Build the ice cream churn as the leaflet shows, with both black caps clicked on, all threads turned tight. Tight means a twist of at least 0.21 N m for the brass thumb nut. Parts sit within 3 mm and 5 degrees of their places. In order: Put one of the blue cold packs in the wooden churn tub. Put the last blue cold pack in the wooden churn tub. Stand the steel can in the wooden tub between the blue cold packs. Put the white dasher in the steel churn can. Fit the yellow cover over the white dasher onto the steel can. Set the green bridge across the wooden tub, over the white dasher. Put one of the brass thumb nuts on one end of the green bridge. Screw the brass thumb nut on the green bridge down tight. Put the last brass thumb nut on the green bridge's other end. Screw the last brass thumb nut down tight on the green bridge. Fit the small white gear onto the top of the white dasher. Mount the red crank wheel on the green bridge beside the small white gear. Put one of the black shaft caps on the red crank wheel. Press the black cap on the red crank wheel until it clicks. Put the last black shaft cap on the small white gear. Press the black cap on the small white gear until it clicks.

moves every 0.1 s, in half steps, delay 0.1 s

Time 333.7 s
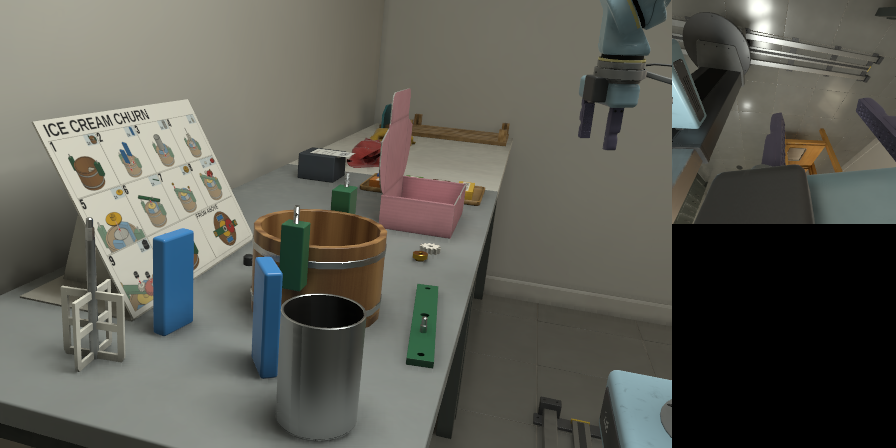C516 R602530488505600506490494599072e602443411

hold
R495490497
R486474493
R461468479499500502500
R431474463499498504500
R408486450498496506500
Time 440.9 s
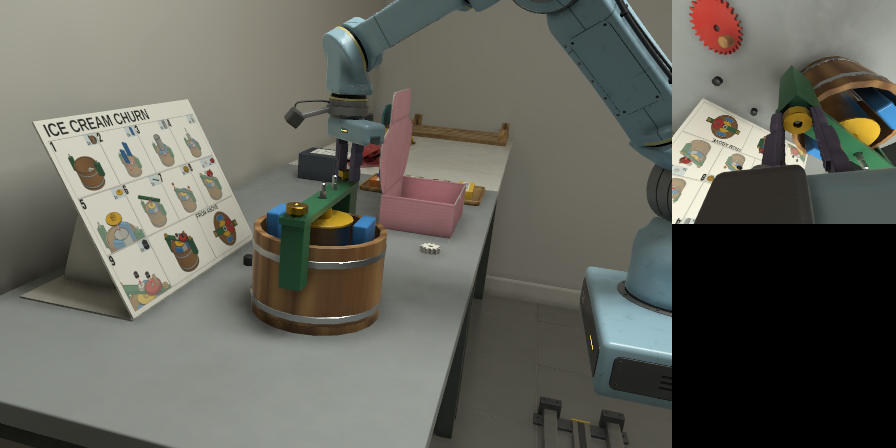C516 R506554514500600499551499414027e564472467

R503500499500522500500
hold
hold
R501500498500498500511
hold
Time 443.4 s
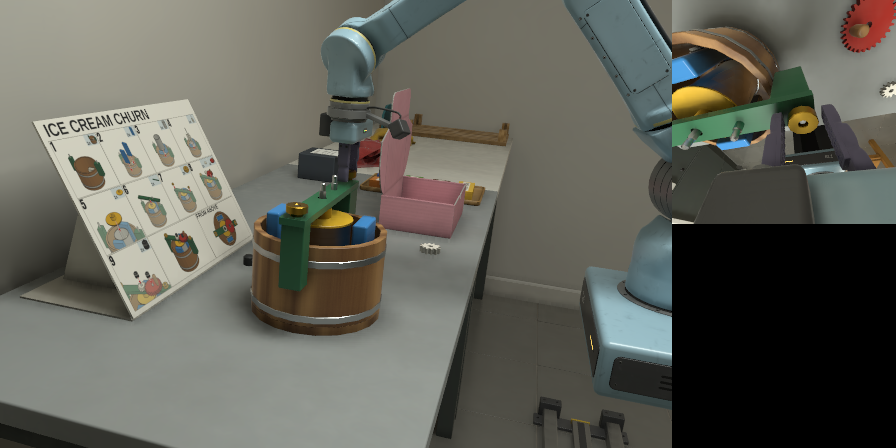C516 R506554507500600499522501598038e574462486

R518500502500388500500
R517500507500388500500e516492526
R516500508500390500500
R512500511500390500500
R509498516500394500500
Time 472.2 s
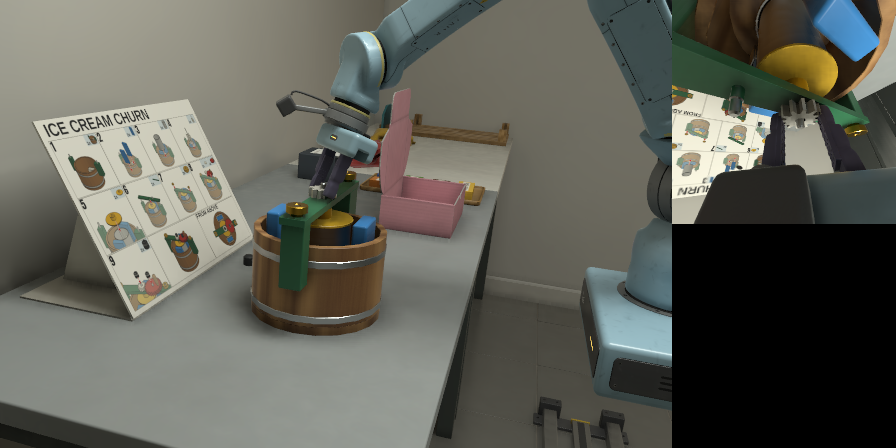C516 R496553483467593482548500412032e575463463

hold
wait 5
R499500497500502500518
hold
R500502500500500500500
hold
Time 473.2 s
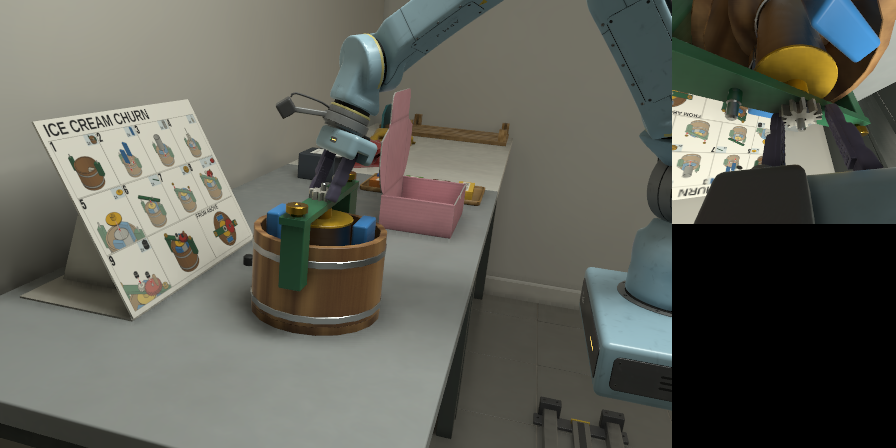C516 R495554482467593483547500412047e575463463

R499492502
R497476505
R500462524500498500500
R506456552501496498500
R513464581501494496500
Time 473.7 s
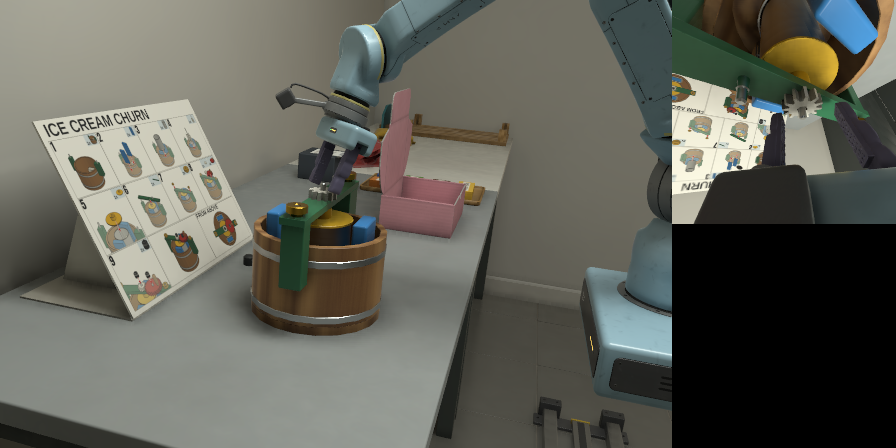C516 R495551484467593482548500412051e576462464

R517482601502492494500
R519496614504488493500
R520502617504488493500
R518510616504488493500
R518522613504488493500
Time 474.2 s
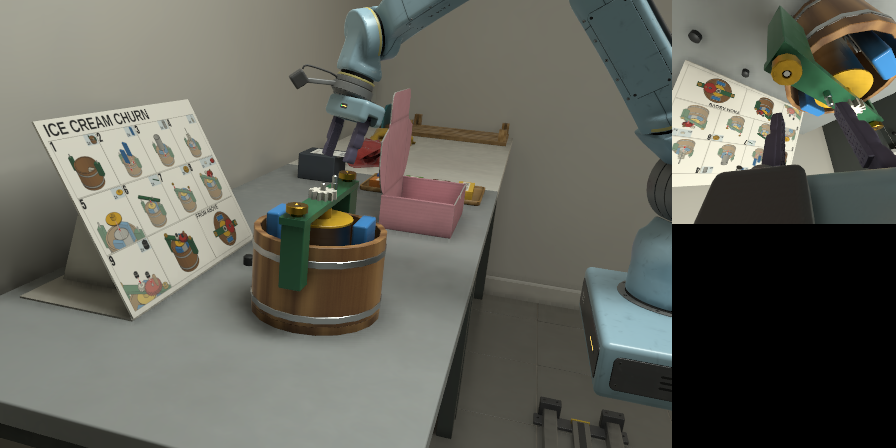C516 R500545512473595482556500417051e574462479

R519544604504488493500
R515566592504488493500
R511586573504488493500
R510602553506488494500
R508604534505490496500
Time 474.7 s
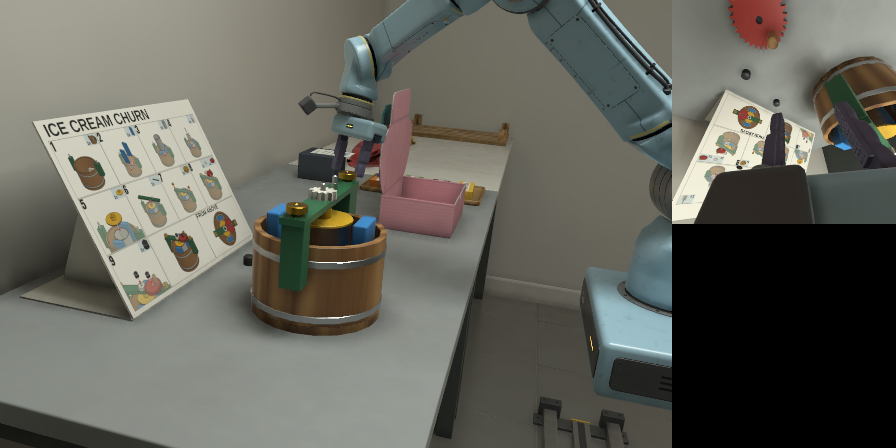C516 R504559539481597483565499424051e564472496

R503594517502494497500
R502576508501496498500
R501554503
R502530501
hold
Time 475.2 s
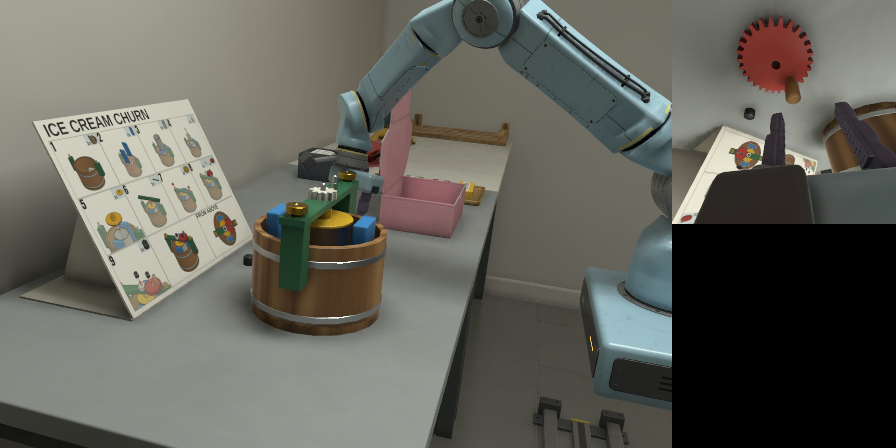C516 R505581544485598485569500428051e556484502

hold
hold
hold
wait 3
R500516500500500500481
R501530498
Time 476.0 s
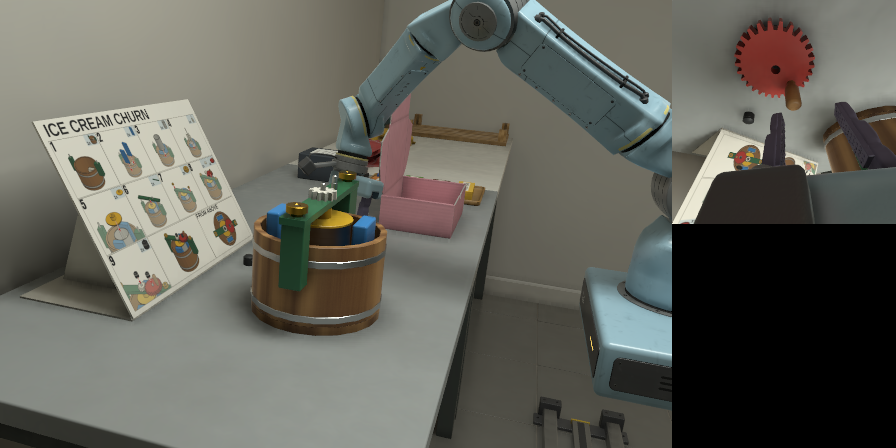C516 R505583544484598485569500428051e555485503

R500538500
R500536500
R501526498
R503514495
hold
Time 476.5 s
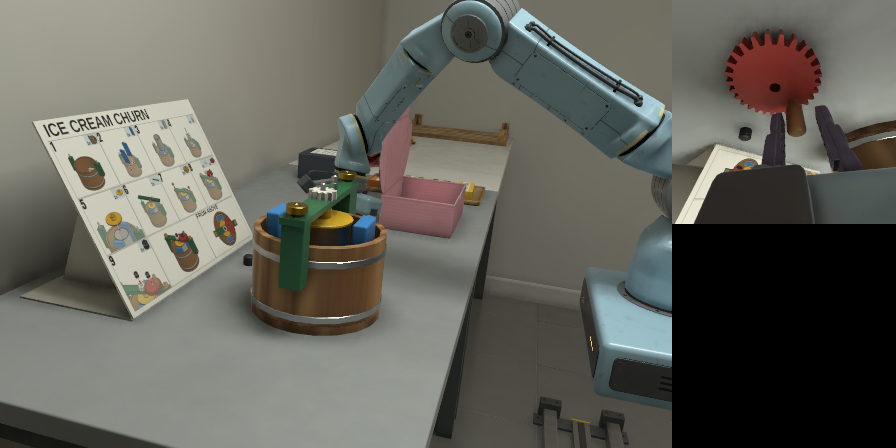C516 R505592544485598485569500428032e553489504

hold
hold
hold
R500500500500500500478
hold
hold
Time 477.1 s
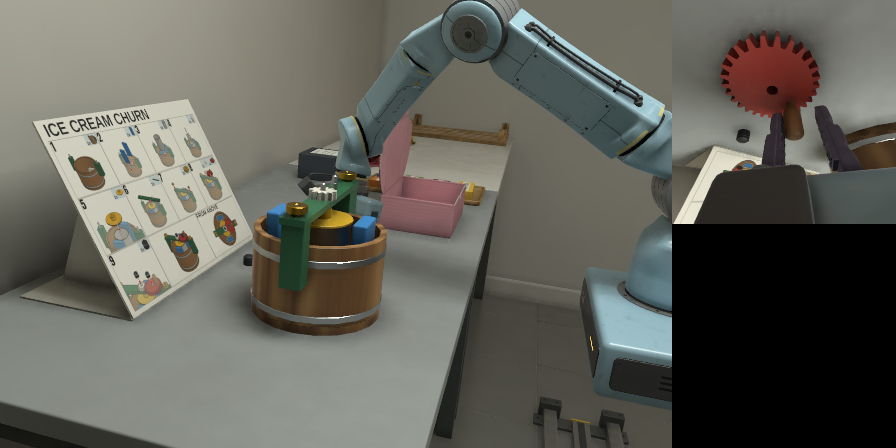C516 R505592543484598485569500428028e553489504

hold
hold
hold
R499496502
R499478502
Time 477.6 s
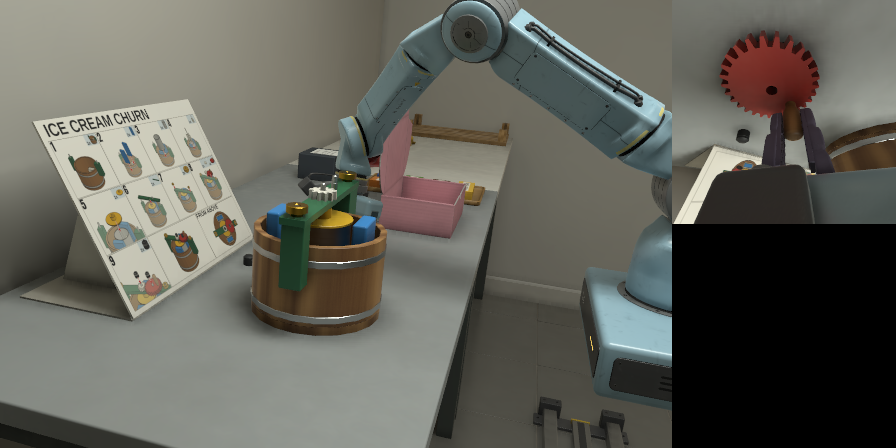C516 R505592543484598485569500428017e553489504

R500456500502498501500
R501428498500488500500
R499412497501474498500
R502418497501456498500
R503434495500442500500
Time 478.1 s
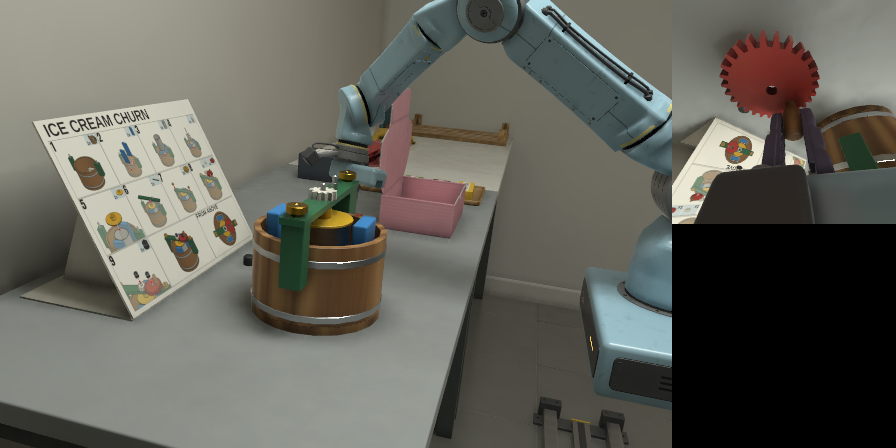C516 R505576543487598483579500439017e558481502

R502444497500438500500
R502448494500436500500
R501452491500436500500
R501450491500436500500
R503450492500436500500
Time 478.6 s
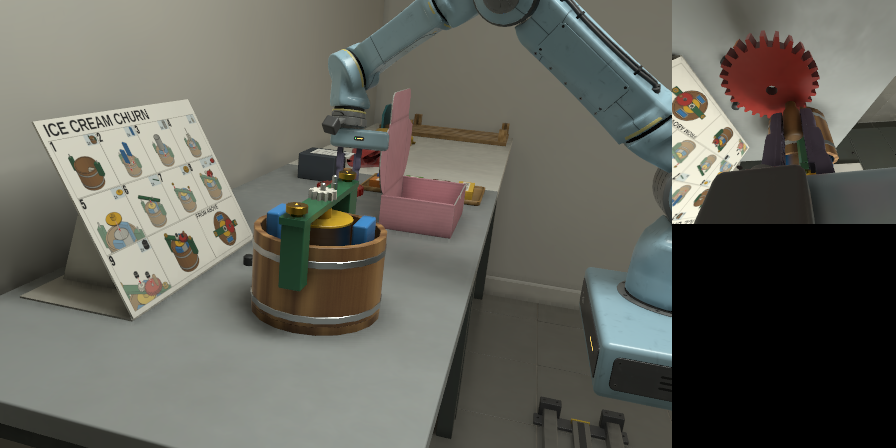C516 R506562541497598479599501488017e564476506

R502450489500436500500
R502452487501438498500
R501452484501438498500
R501454481500436500500
R501456481500436500500
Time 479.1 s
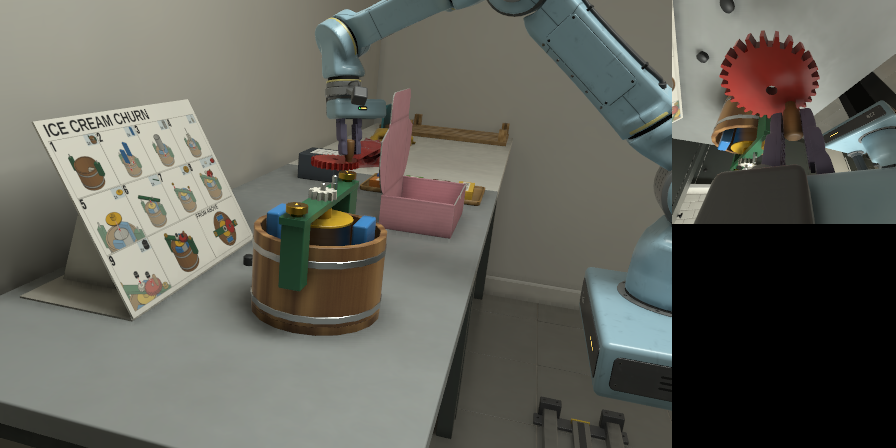C516 R507548538511598482585500552017e567472507

R501456477500436500500
R500460471500436500500
R501466467500436500500
R499470463500436500500
R498478460500436500500
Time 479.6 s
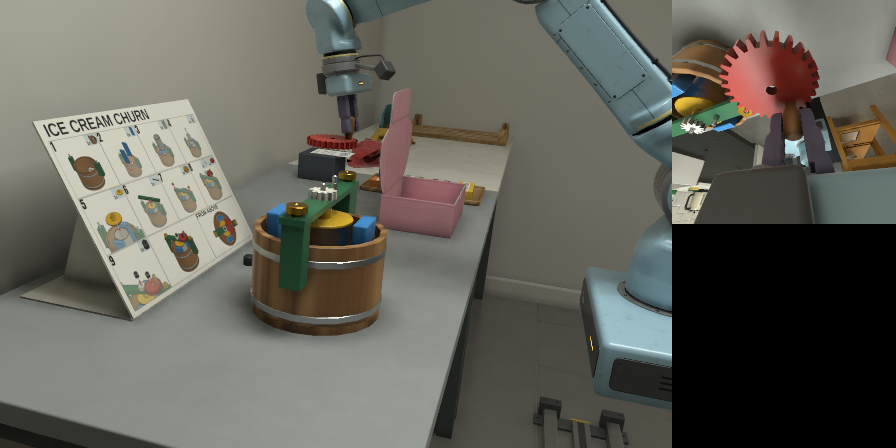C516 R507537530519598492539500592017e570469504

R499484456500438500500
R498492453500438500500
R496496452500438500500
R498498453500436500500
R498500453500436500500
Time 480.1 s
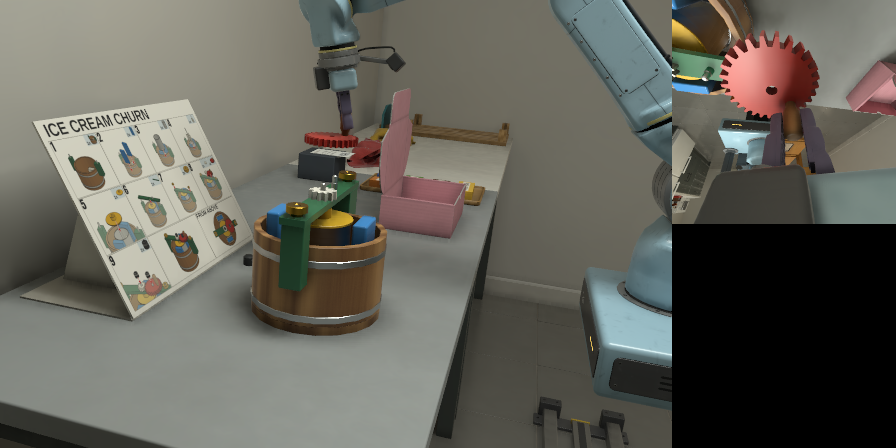C516 R506534518520598504480500598017e573465498

R496502452500438500500
R496502452500440500500
R495510446500444500500
R495522446499452502500
R497530462499470502500
